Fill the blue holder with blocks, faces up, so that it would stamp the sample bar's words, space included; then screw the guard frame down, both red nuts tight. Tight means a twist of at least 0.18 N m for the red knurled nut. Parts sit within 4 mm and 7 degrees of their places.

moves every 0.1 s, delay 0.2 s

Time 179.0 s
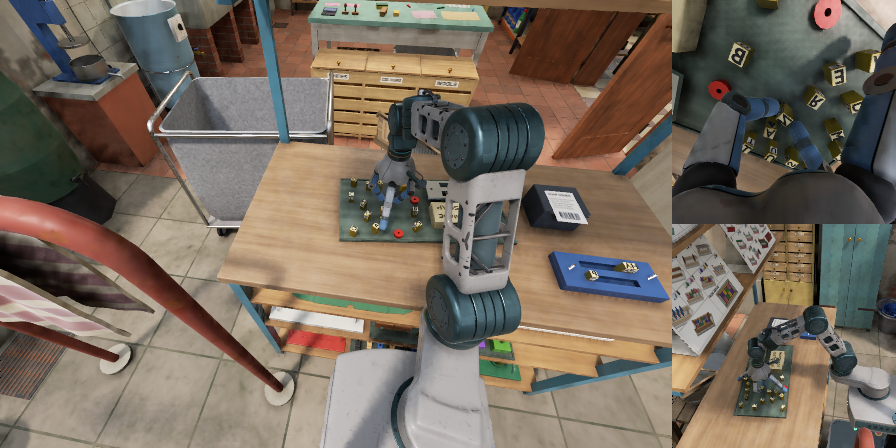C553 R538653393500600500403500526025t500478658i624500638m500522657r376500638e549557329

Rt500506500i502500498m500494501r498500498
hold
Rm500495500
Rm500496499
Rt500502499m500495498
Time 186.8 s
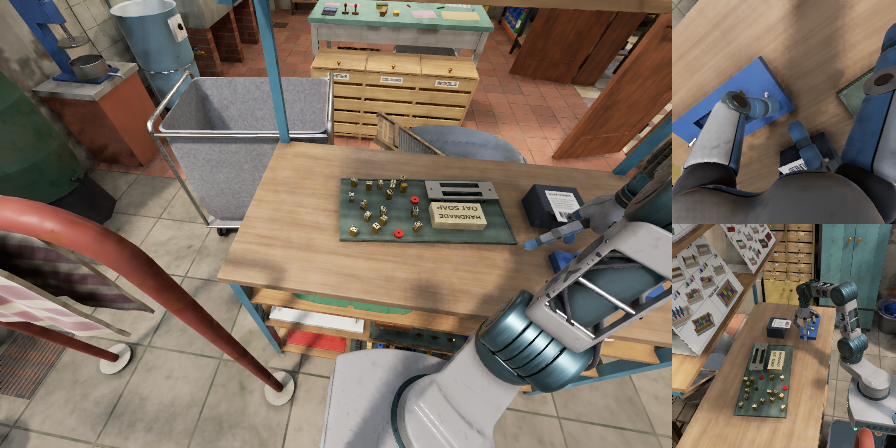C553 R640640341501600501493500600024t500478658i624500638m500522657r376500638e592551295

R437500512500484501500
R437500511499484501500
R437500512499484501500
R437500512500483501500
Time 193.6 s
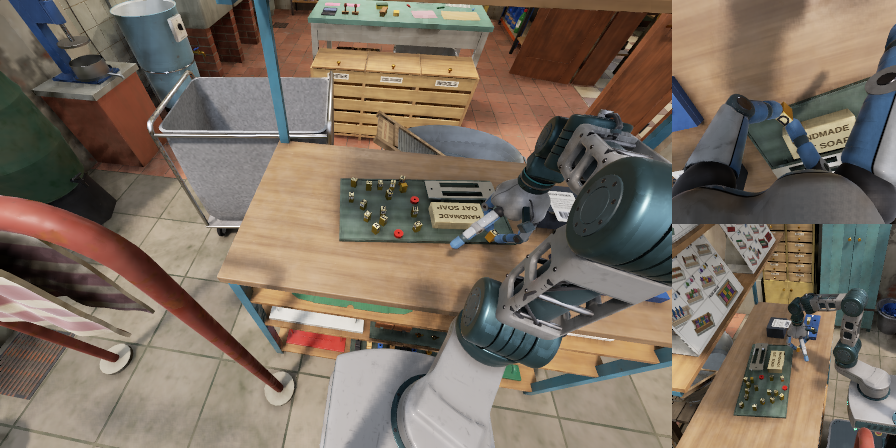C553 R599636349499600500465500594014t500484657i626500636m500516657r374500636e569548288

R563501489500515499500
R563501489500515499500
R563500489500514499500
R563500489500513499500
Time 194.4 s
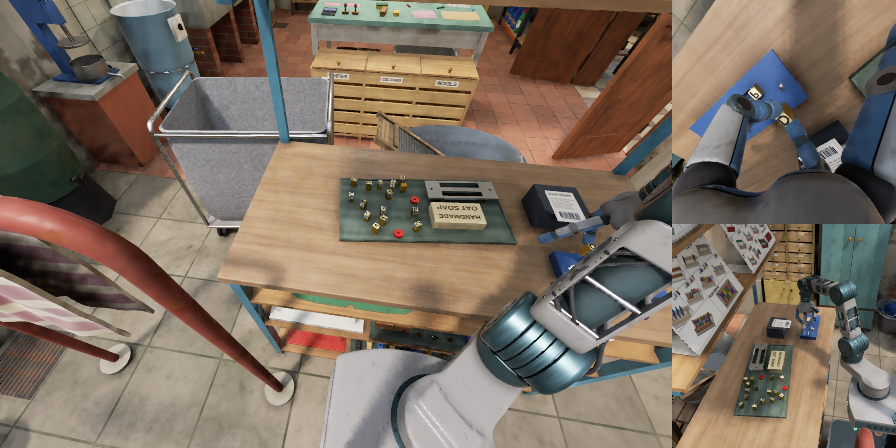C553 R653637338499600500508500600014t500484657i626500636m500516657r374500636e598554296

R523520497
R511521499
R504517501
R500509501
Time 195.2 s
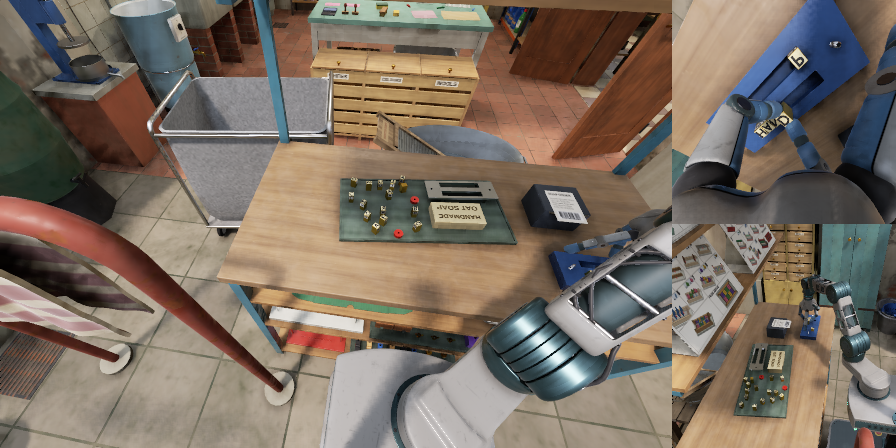C553 R671647335499600500515500599014t500484657i626500636m500516657r374500636e612562299

hold
R501500500
R502502499500501500500
R502503499
R501504500
R500505500
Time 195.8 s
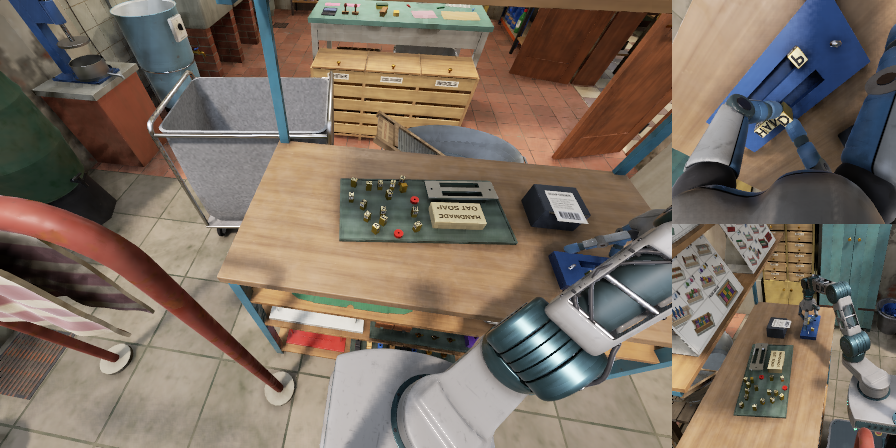C553 R672647335500600500516500599014t500484657i626500636m500516657r374500636e612562299

R500505500
R501505500
R501505500
R501505499
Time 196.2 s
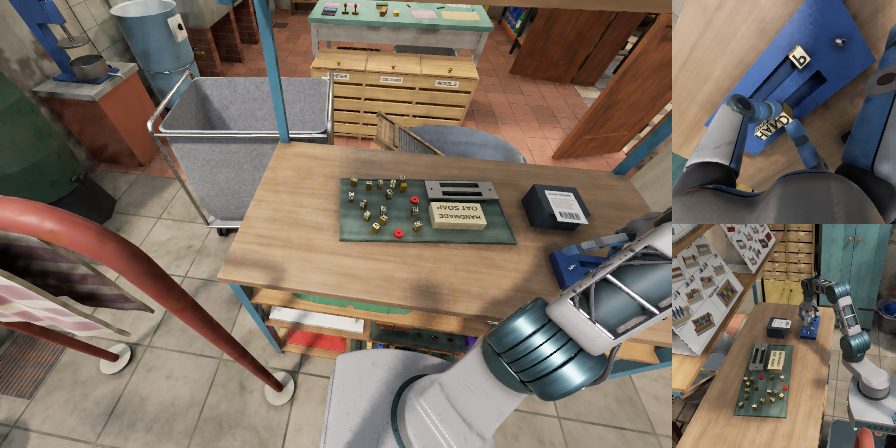C553 R672649335500600500516500599014t500484657i626500636m500516657r374500636e613563299

hold
hold
hold
Rt500501500m500500501
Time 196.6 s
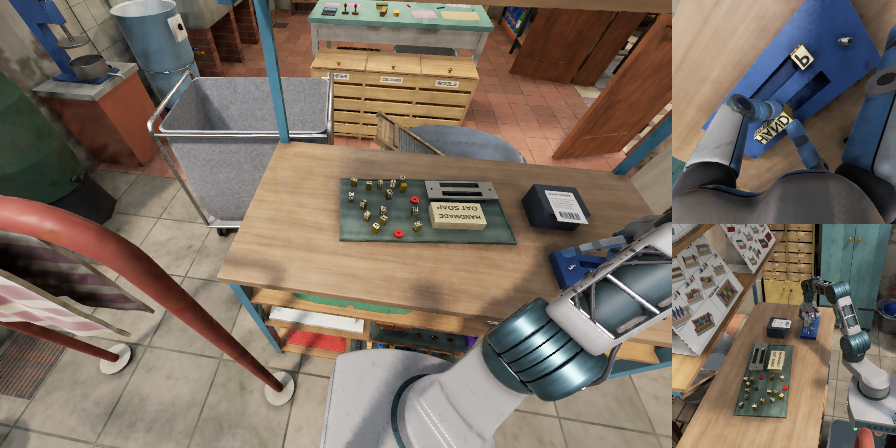C553 R672651335500600500516500599014t500484657i626500636m500516657r374500636e614563300

R500499500t500501500m500500501
R500494500t500499500m500501500
R500488500t500496500m500502499
R500481500m500502499
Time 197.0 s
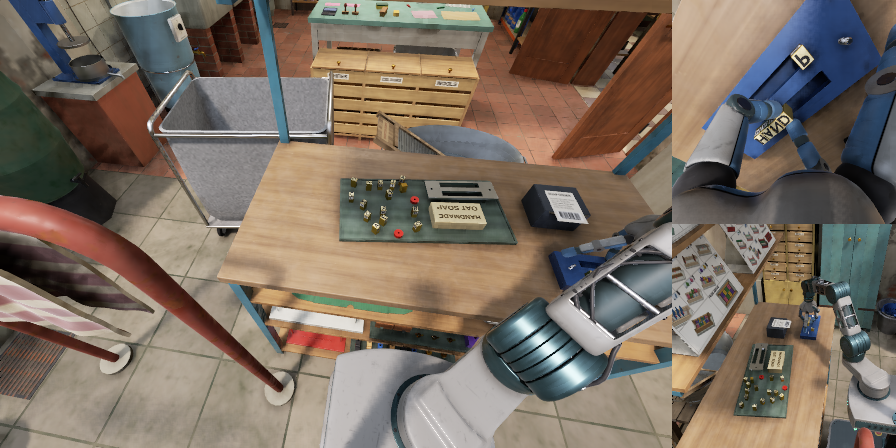C553 R672651335500600500516500599016t500483658i626500636m500518658r374500636e614563300

R498477501
R492481503500497500500i499500501m500502500r501500501
R483488507500494500500t500499500i498500502r502500502
R466495513500488500500
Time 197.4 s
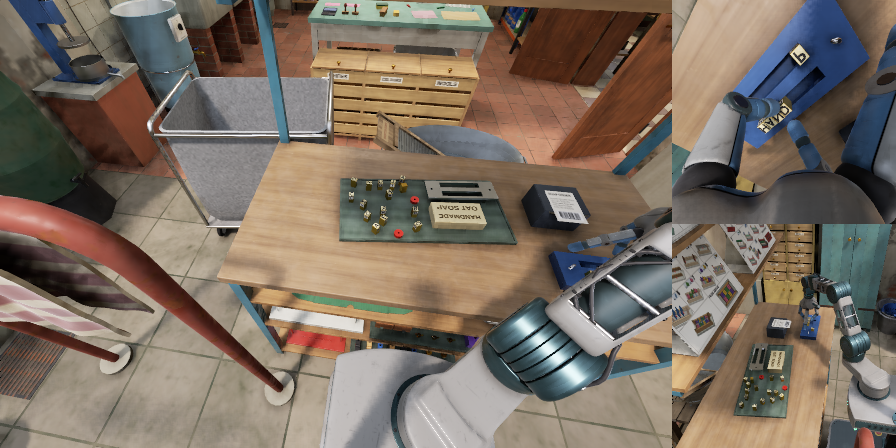C553 R672643335500600500516500599021t500479658i626500636m500520657r374500636e612562299

R451498518500483500500m500501500
R441499521500477500500
R438499522499473500500
R437500522499471501500
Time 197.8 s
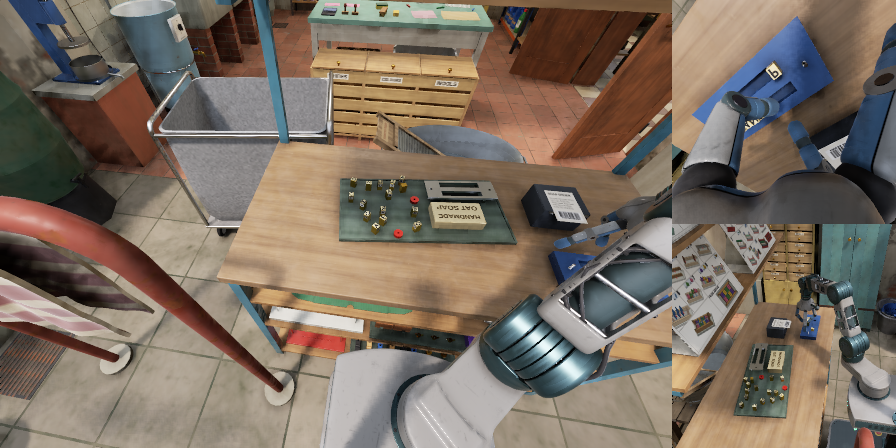C553 R659640340500600501500499600024t500479658i625500637m500521657r376500638e602556299

R437500523500468501500
R437500523500466501500e474493497
R437500523499465500500e477495498
R437500522499463500500
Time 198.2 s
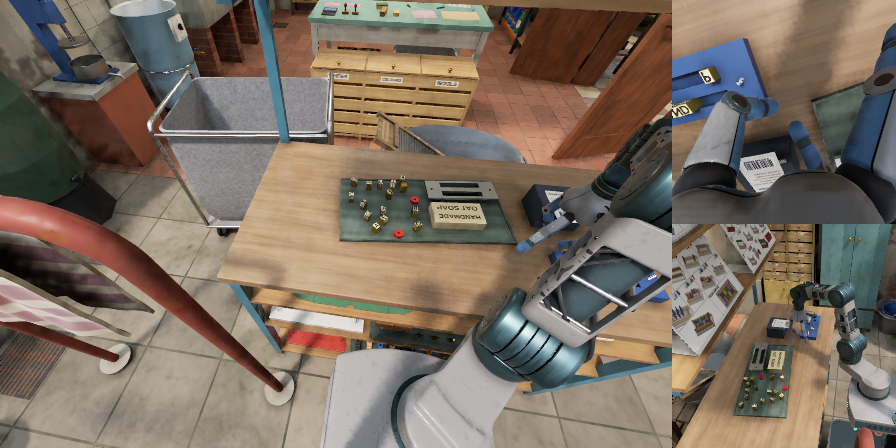C553 R632640350501600500457500590024t500478658i624500638m500521657r376500638e587551298

R437500523500462501500
R437500523500462501500
R437500523500461501500
R437500523500461501500
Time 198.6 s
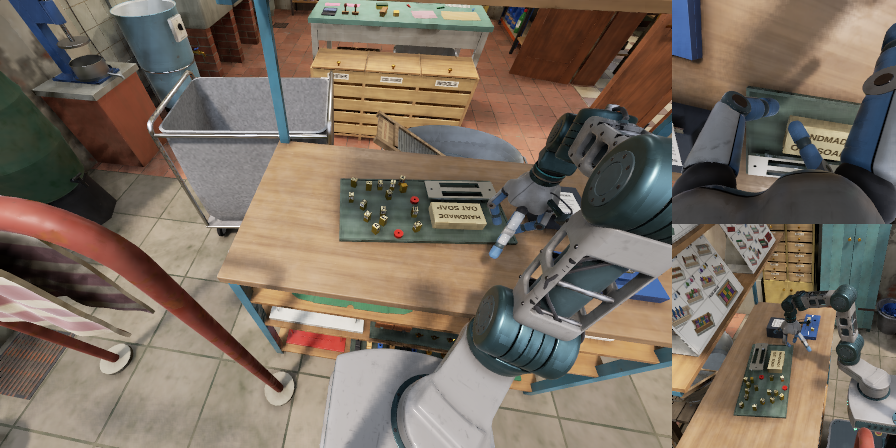C553 R605640360501600500416501555024t500478658i624500638m500521657r376500638e577549298

R437500523500462501500
R437500523500463500500
R437500523500464500500
R437500522500466501500
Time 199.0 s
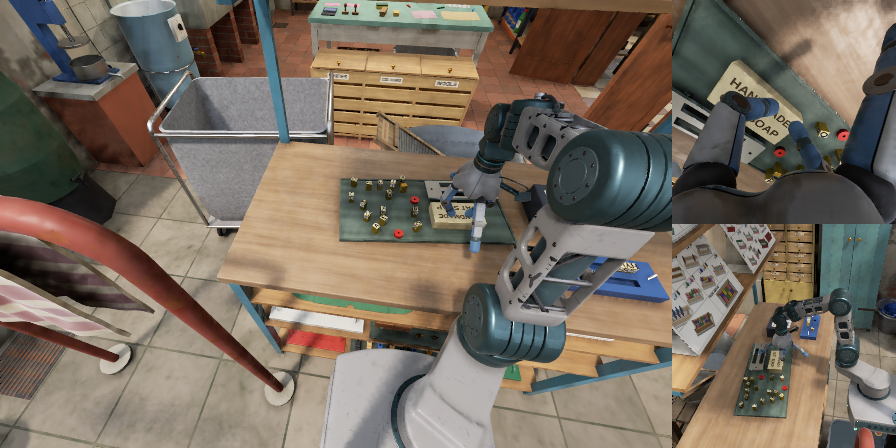C553 R578640370500600500400500500024t500478658i624500638m500521657r376500638e569549303

R438500522500468501500
R438499523500470500500
R438500523501472500500
R442500521501477501500
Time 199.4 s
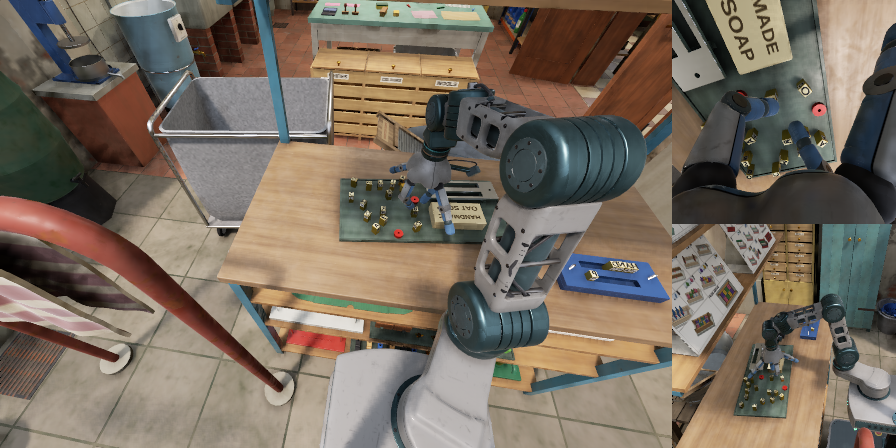C553 R551640379500600500413500450024t500478658i624500638m500521657r376500638e560551312

R449501518501482501500
R462505514500487500500
R474510509500491500500
R487514505
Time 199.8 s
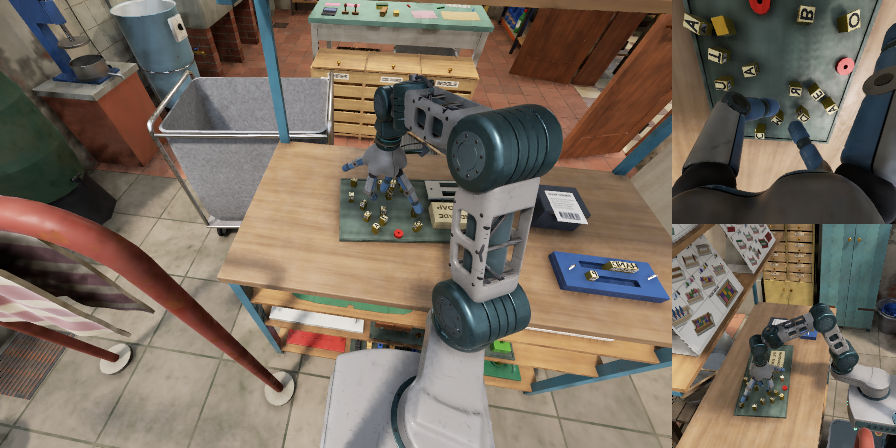C553 R526640388500600500436500423024t500478658i624500638m500521657r376500638e548555322

R495515502501499501500
R500510500
R501504500
hold
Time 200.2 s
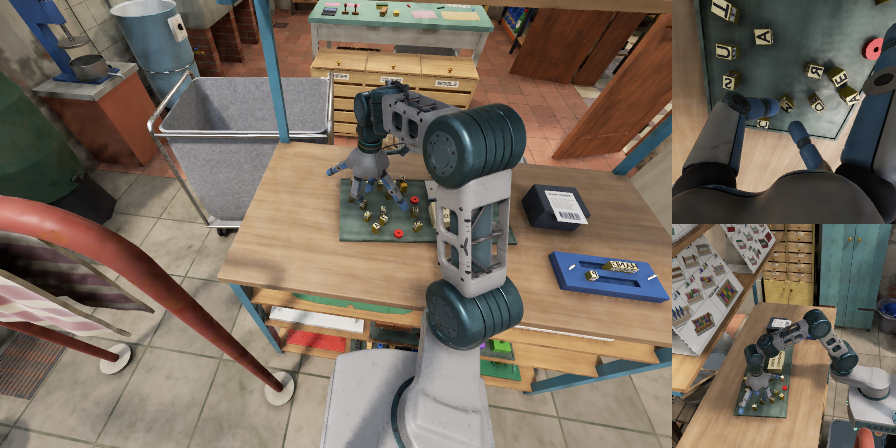C553 R519646391500600500443500418024t500478658i624500638m500521657r376500638e543558327

hold
R501502498
R501504496500501500500
R501509497
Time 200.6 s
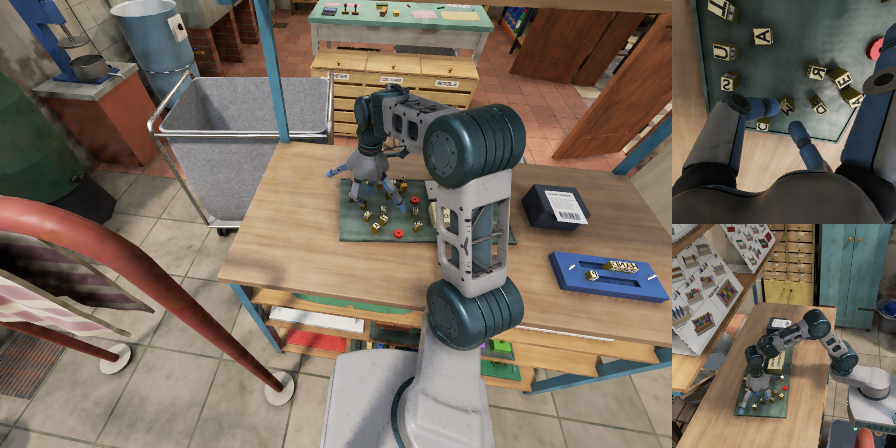C553 R519647391500600500443500418024t500478658i624500638m500521657r376500638e543558327

R500513499
R500512500
R500508500
hold
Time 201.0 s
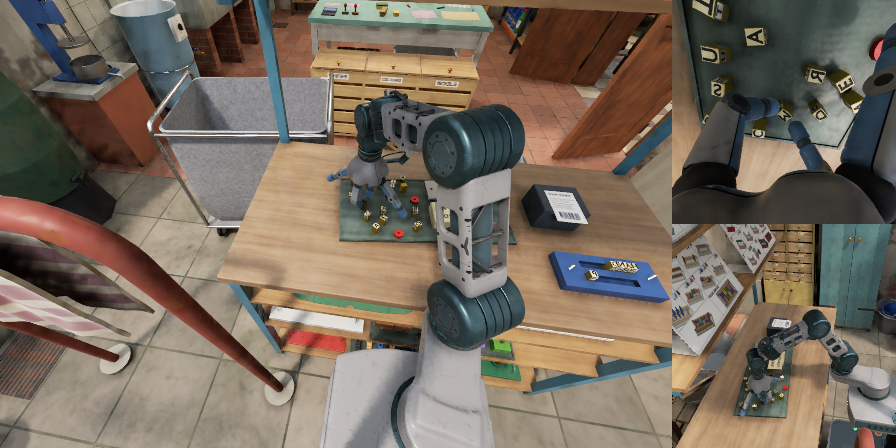C553 R519651390500600500442500418024t500478658i624500638m500521657r376500638e543558327

R500501500
hold
hold
Rt500506500i502500498m500494500r498500498
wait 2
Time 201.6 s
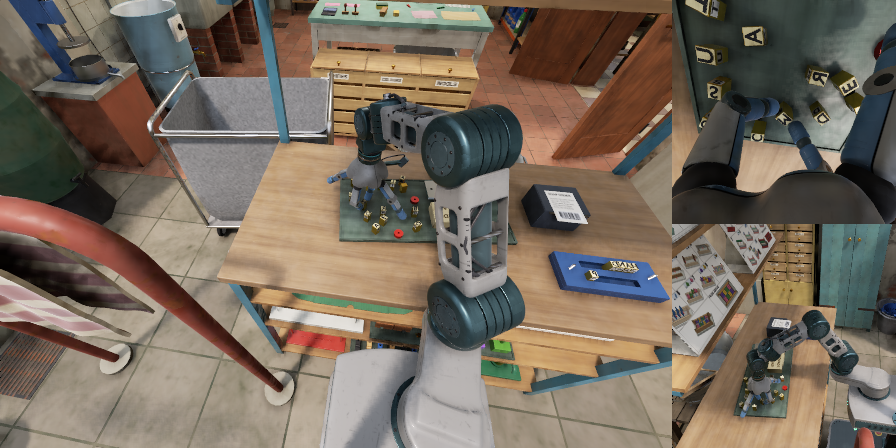C553 R519653390500600500442500418024t500479658i624500638m500521657r376500638e543559328

Rm500497500
Rt500503499m500496499
Rt500504498m500494498
Rt500504497m500493497
Rt500505497m500492496
Rt500505497m500491496
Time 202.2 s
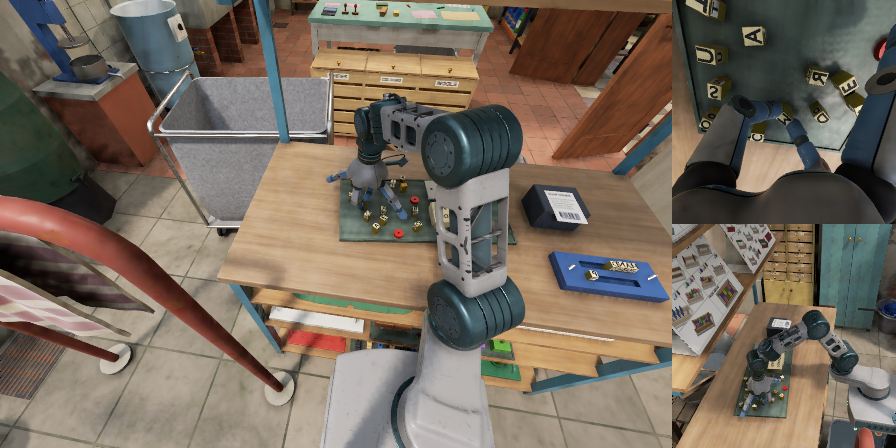C553 R519653390500600500442500418015t500484658i626500636m500517658r374500636e543559328

Rm500491495
hold
hold
R500489500
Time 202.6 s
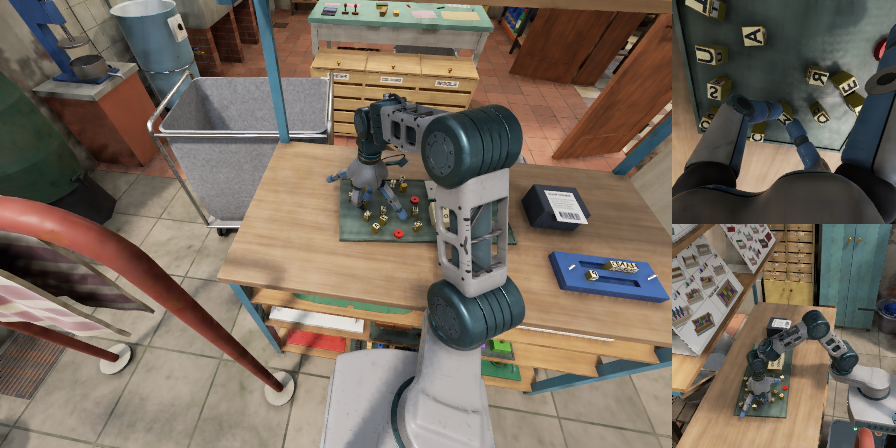C553 R519653390500600500442500418014t500484657i626500636m500516658r374500636e543559328

R501477500
R503466499500503500500
R508462497500507500500
R522471492500511500500
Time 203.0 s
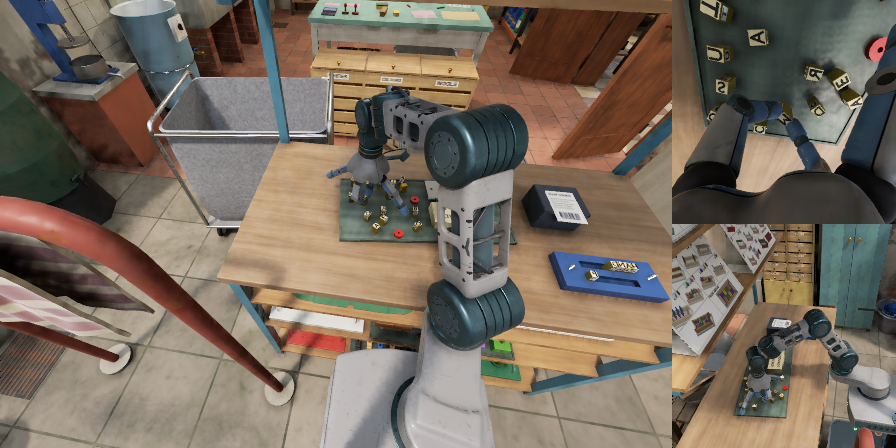C553 R519646390500600500442500419014t500484657i626500636m500516657r374500636e543558327

R537485487500514500500
R551495482499520500500
R559499479499526500500
R562500477500530500500
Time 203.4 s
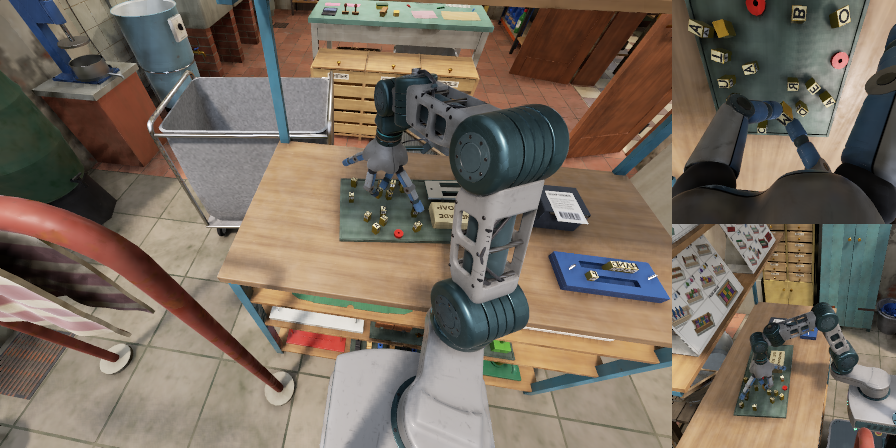C553 R531636386500600501428500431014t500484657i626500636m500516657r374500636e549553319

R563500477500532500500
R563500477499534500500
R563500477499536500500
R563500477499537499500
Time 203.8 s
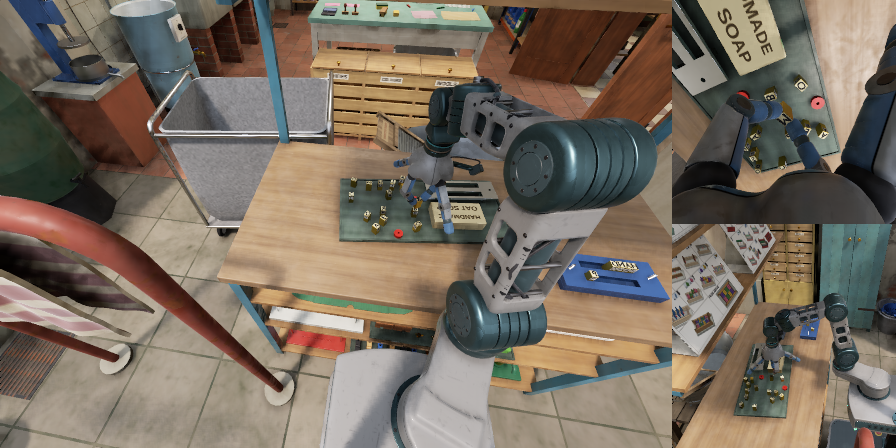C553 R557636376499600501405500470014t500484657i626500636m500516657r374500636e561550308

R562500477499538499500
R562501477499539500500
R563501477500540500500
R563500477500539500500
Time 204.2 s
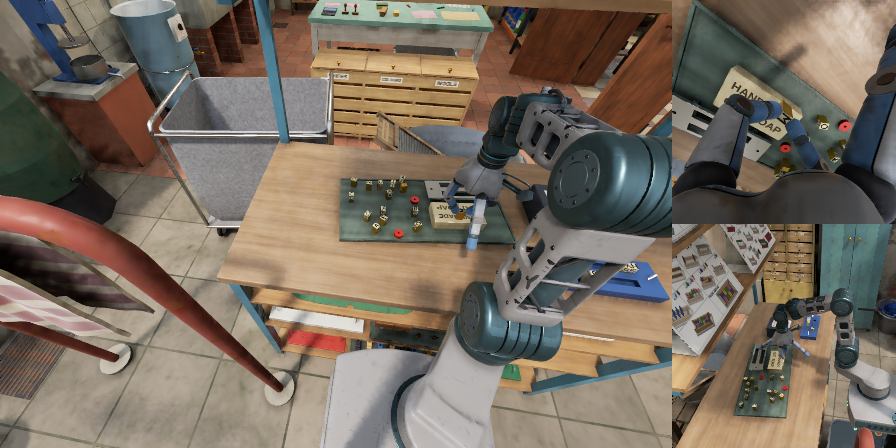C553 R584636366500600500403500526014t500484657i626500636m500516657r374500636e569549300

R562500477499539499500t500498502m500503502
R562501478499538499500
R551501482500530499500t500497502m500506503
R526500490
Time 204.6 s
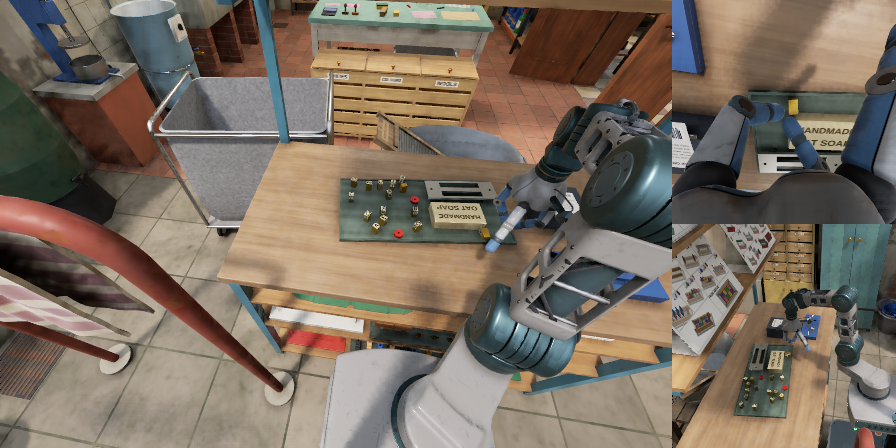C553 R611637356500600500434500575007t500486657i626500636m500512656r374500636e577549296

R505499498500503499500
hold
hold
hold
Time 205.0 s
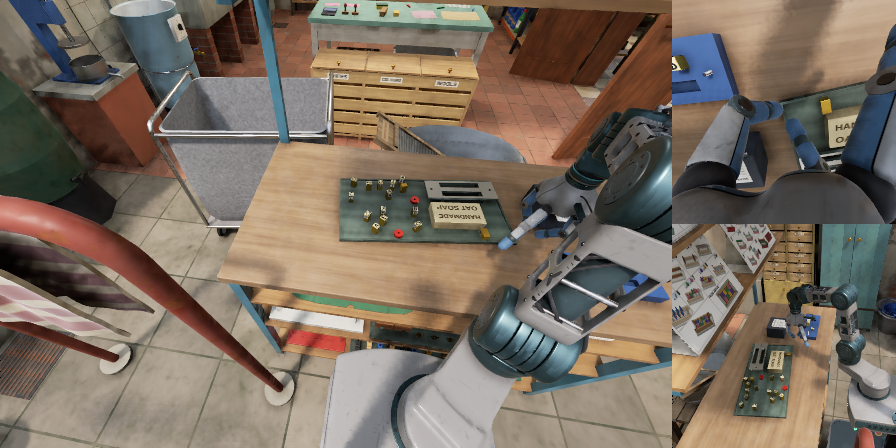C553 R621637352500600500451500587013t500484658i626500636m500516657r374500636e582550296

R492498505500488500500t500494500i498500502m500506500r502500502
R484497510500475500500
R480498513500464500500t500495500i498500502
R478499514500457500500
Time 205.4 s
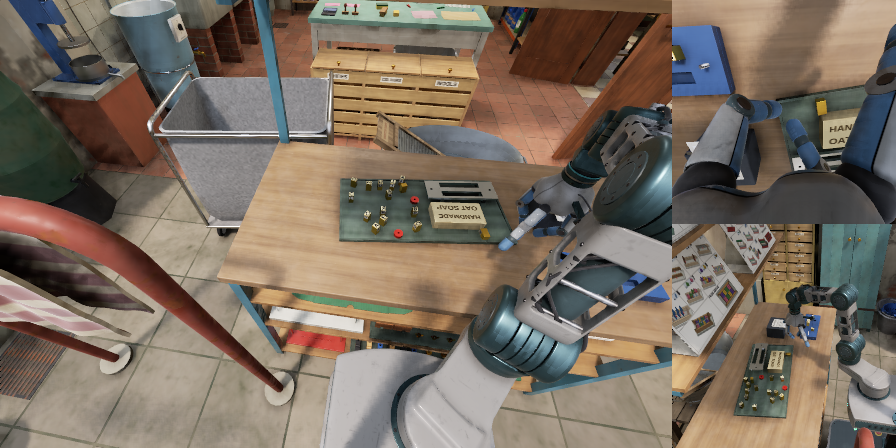C553 R619636354500600500440500580018t500481658i626500636m500518657r375500637e581550296

R478500514500453500500
R477500514500454501500
R479500513500462501500
R482500511500472500500
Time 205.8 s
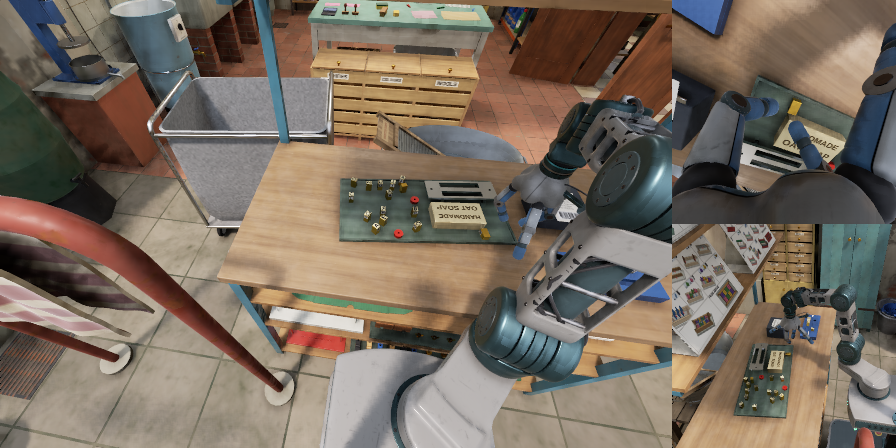C553 R610636360500600500404500529025t500478658i624500638m500522658r376500638e580550297

R489499507500485500500
hold
R500500500
hold
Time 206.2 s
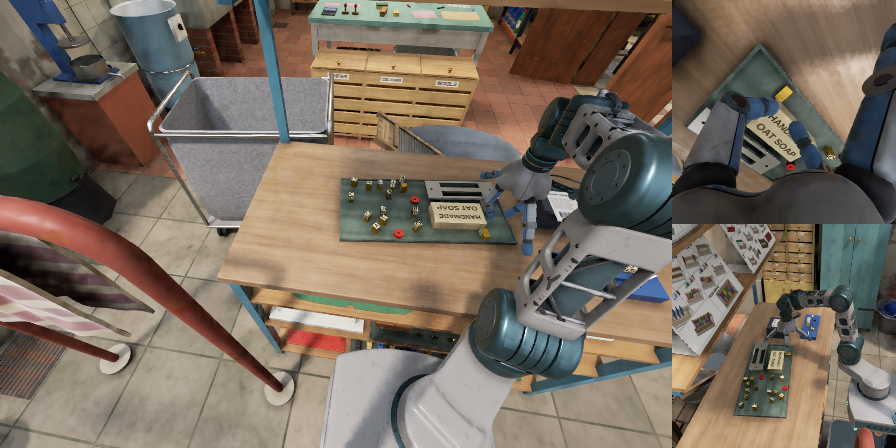C553 R604636364500600500400500494025t500478658i624500638m500522658r376500638e579550299

Rt500491500i495500504m500509500r505500504
Ri484500512r516500512
Rt500494500i484500512r516500512
Ri483500511r517500511
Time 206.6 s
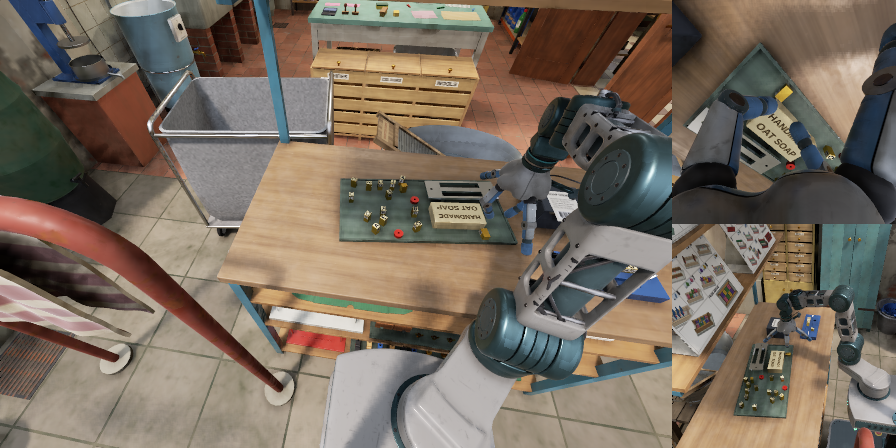C553 R604636364500600500400500495034t500473658i622500640m500526658r378500640e579550299

Ri482500510r518500510
Ri482500509r518500509
Ri481500508r519500508
Ri486500505r519500507
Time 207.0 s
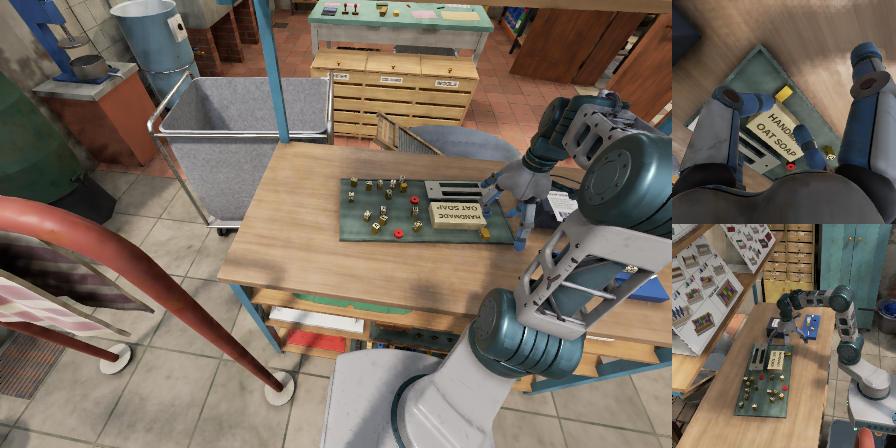C553 R604636364500600500400500495042t500470658i600500655m500531658r400500654e579550299

Ri489500503r519500506
Ri492500502r520500504
Ri493500501r520500503
Ri494500501r520500502
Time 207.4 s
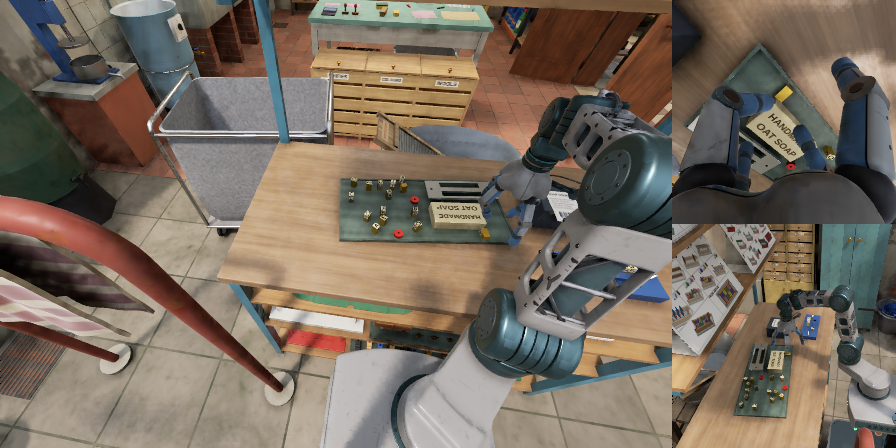C553 R604636364500600500400500495042t500470658i583500661m500531658r423500663e579550299

Ri494500500r520500501
Ri506500496r495500497
Ri486500501r513500499
Ri481500502r520500498
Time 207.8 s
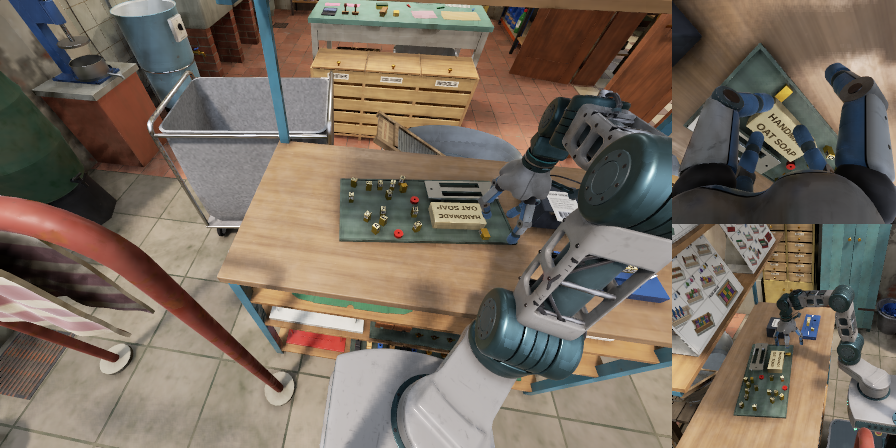C553 R604636364500600500400500495042t500470658i575500662m500531658r446500665e579550299

Ri481500502r519500498
Ri486500500r519500497
Ri490500499r519500495
Ri491500499r518500495
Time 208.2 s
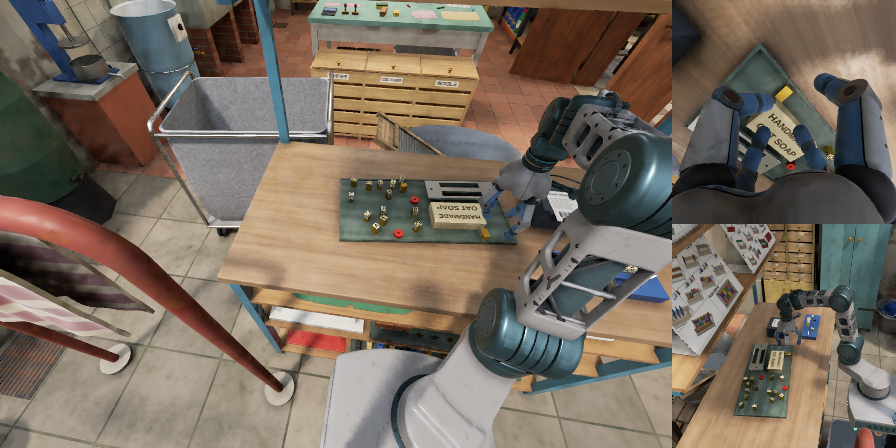C553 R604636364500600500400500495042t500470658i559500663m500531658r461500663e579550299

Ri493500498r518500493
Ri494500498r517500492
Ri494500498r517500491
Ri494500497r516500490
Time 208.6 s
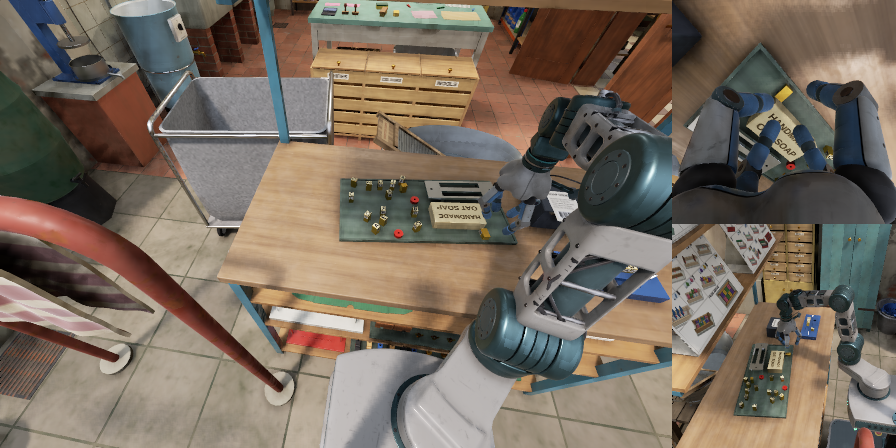C553 R604636364500600500400500495042t500470658i549500661m500531658r483500657e579550299

Ri495500497r515500490
Rr515500489
Ri490500499r510500493
Ri491500501r513500487
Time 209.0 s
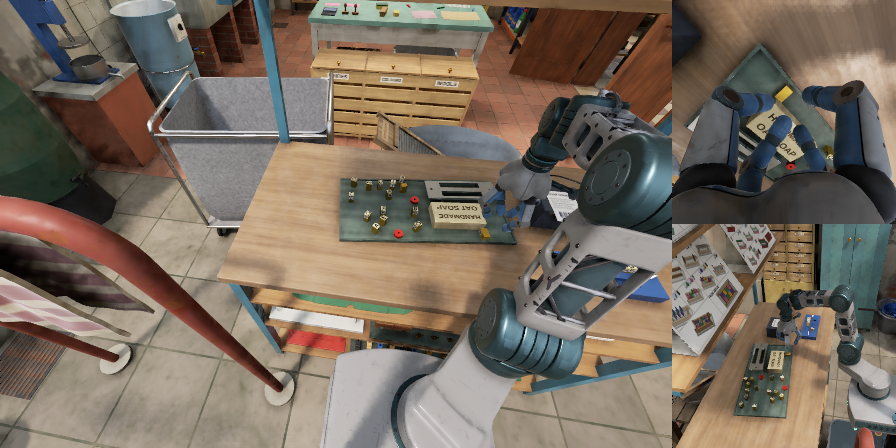C553 R604636364500600500400500495042t500470658i542500658m500531658r503500645e579550299

Ri491500501r512500487
Ri491500500r511500487
Rr507500489
Rr504500491
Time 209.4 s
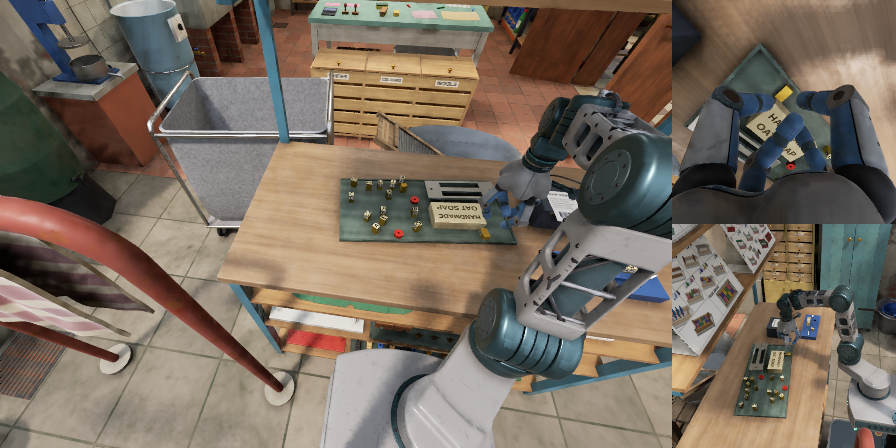C553 R604636364500600500400500495042t500470658i532500658m500531658r518500631e579550299

Rr503500493
Ri499500500r502500493
Rr501500493
Rr501500494
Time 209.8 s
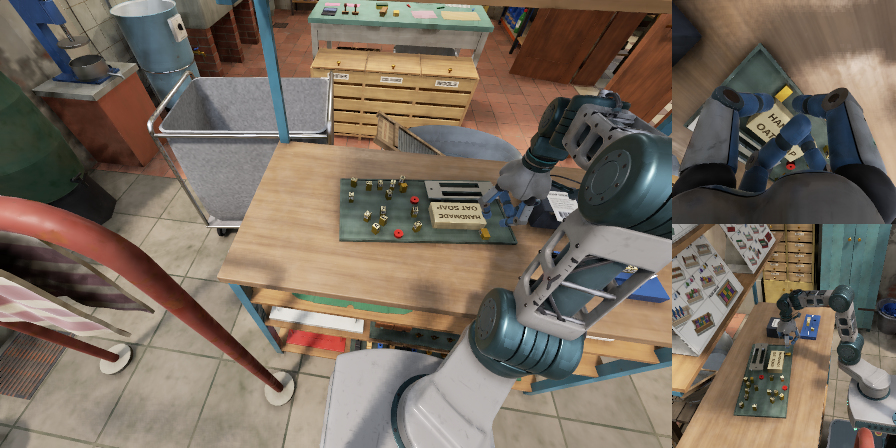C553 R604636364500600500400500495042t500470658i527500658m500531658r523500621e579550299

Rr501500494
Rr500500494
Rr500500494
Ri492500501r500500494
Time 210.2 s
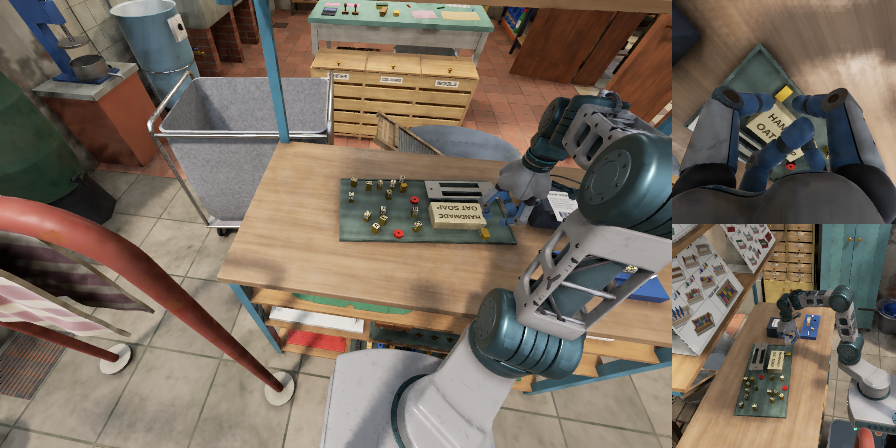C553 R604636364500600500400500495042t500470658i527500658m500531658r525500613e579550299

Ri485500494r500500494
Ri483500492r500500494
Ri483500491r499500494
Ri484500490r499500494
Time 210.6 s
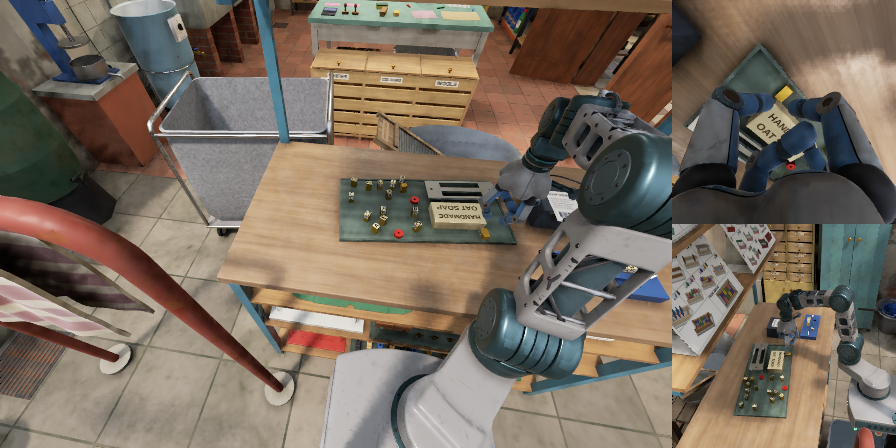C553 R604636364500600500400500495042t500470658i517500655m500531658r524500605e579550299

Ri485500490
Ri486500489
Ri487500488
Ri487500487
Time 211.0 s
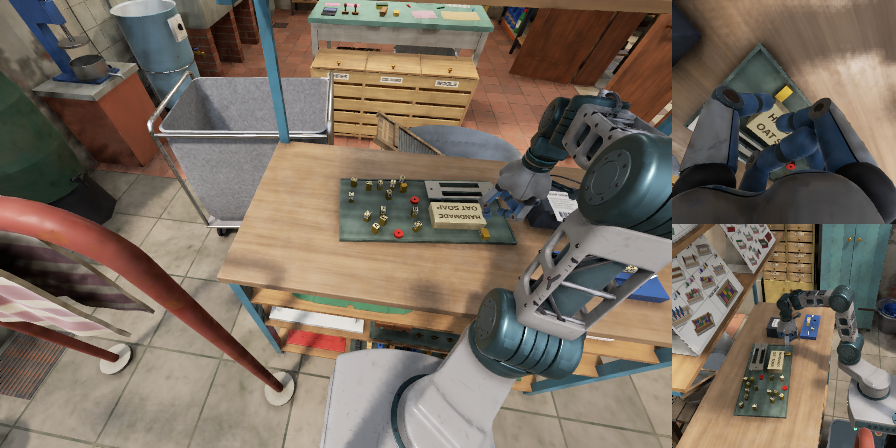C553 R604636364500600500400500495042t500470658i497500644m500531658r524500599e579550299

Ri488500487
Ri489500486
Ri490500486
Ri491500487
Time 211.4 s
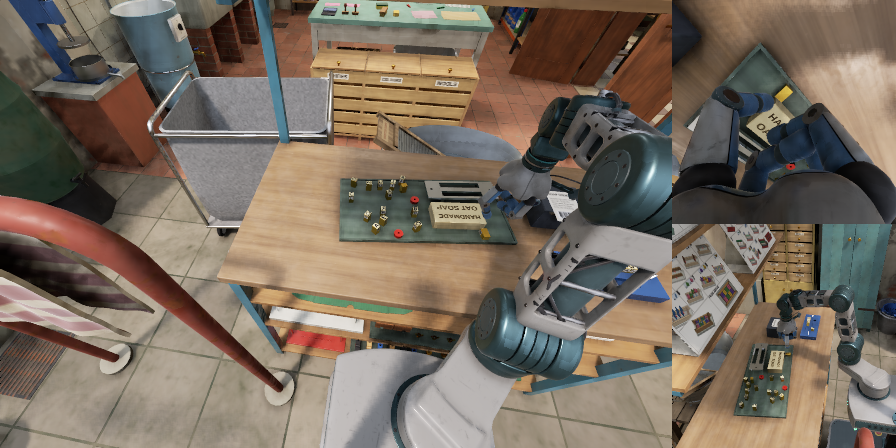C553 R604636364500600500400500495042t500470658i485500632m500531658r523500598e579550299

Rt500510500i496500491m500491500
Ri493500488
Ri493500487m500491500
Ri493500487
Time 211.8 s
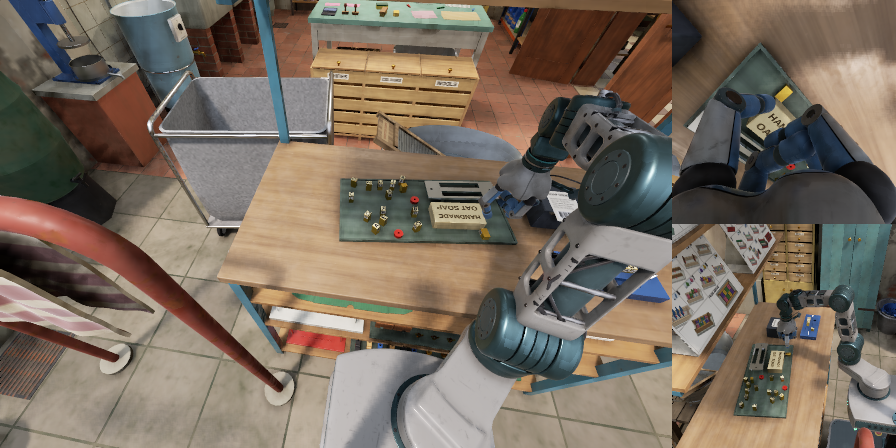C553 R604636364500600500400500495033t500475658i483500625m500527658r522500596e579550299

Ri493500487
Ri493500487
hold
Ri493500487
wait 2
R500513500
R500527501i493500487
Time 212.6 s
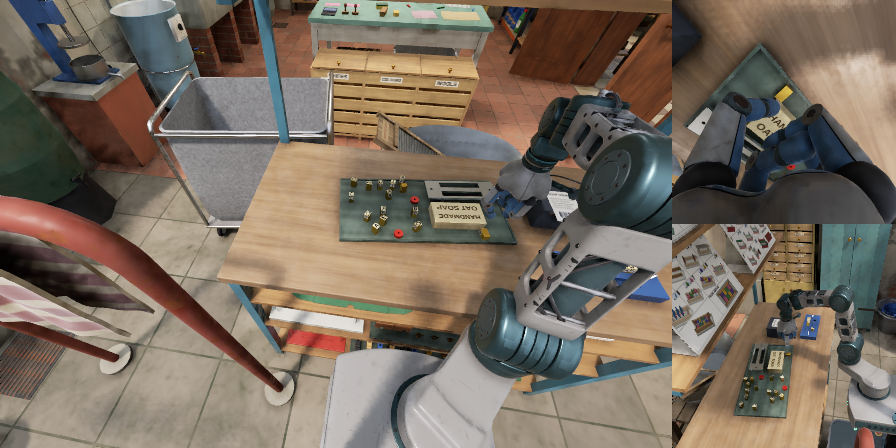C553 R604636364500600500400500495022t500480658i482500623m500520658r522500595e579550299

R500537501
R500539500
R500533500
R500524500
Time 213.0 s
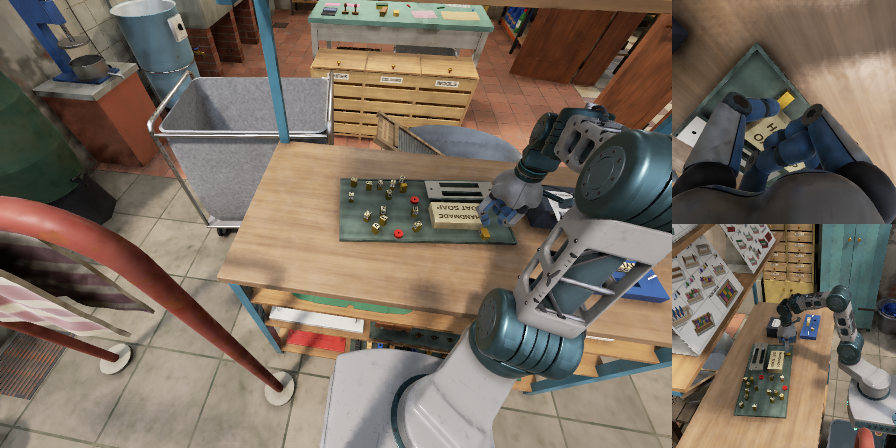C553 R604646364500600499400500495022t500480658i482500623m500520658r522500595e580551303

R500512500
R500504499
hold
hold
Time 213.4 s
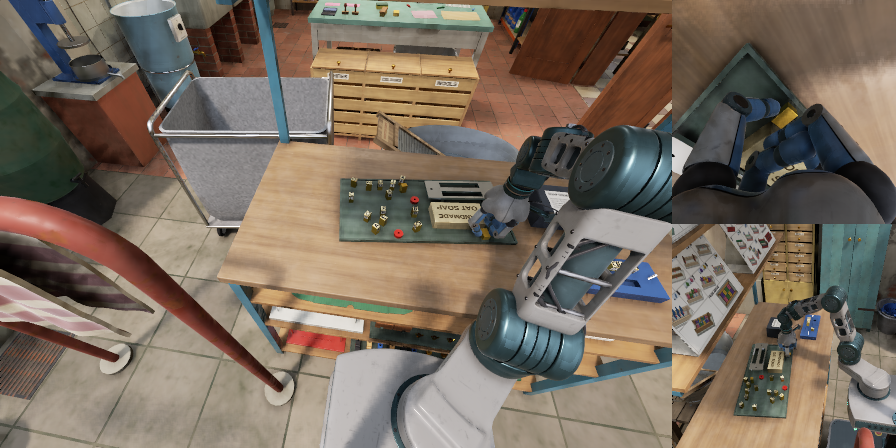C553 R604656364500600499400500495022t500480658i482500623m500520658r522500595e582553307

Rt500504500m500496500
hold
hold
Rt500502500i493500487m500497500
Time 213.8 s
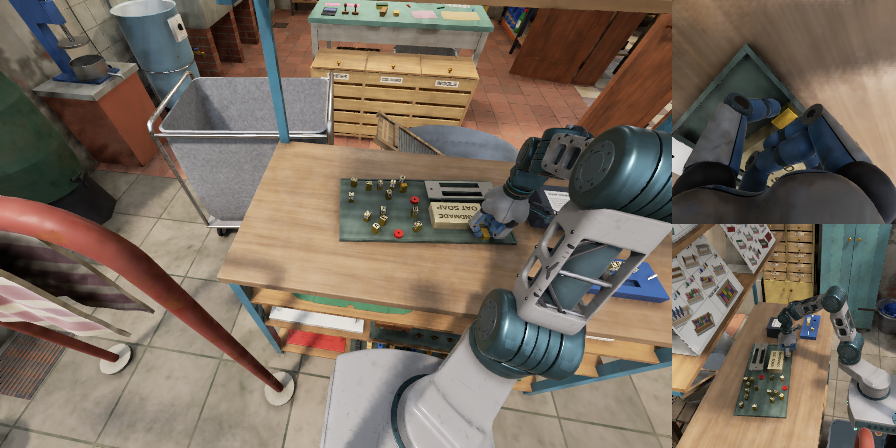C553 R604657364500600500400500495018t500482658i482500623m500518658r522500595e582553307

Rt500503499m500495499
Rt500504499m500494498
Rt500505498m500493497
Rt500506497m500492495
Rm500491495
Rm500491495
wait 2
R500489500
R500479499
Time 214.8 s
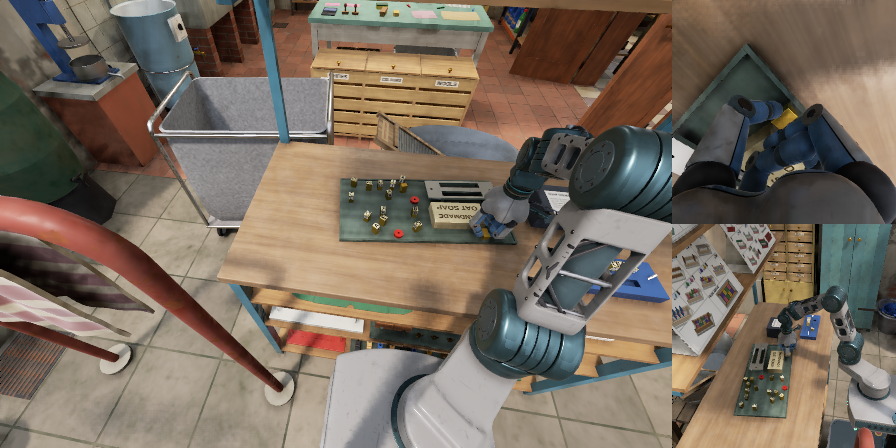C553 R604657364500600500400500495014t500484658i482500623m500517658r522500595e582553307

R501478495
R503483489500500500500
R506491477
R509497467
